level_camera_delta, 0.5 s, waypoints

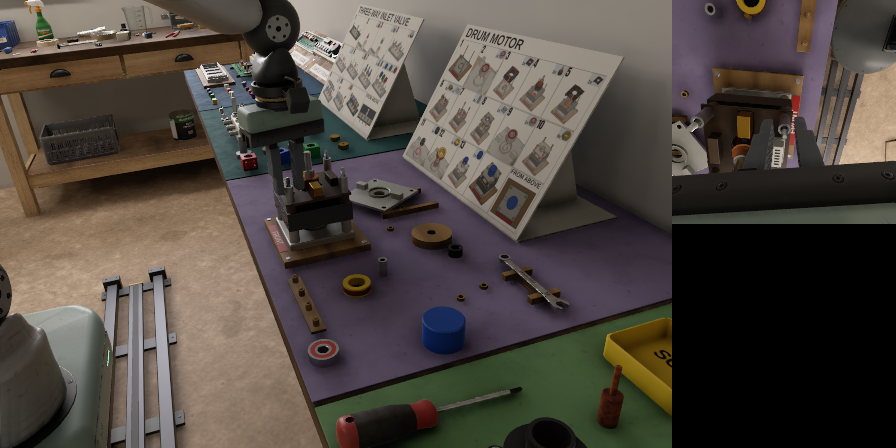R -93 319 757, 0 100 0, -88 0 -47, 21. Camera 442, -3 46 89, 100 7 0

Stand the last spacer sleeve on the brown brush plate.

R548482472500501500506
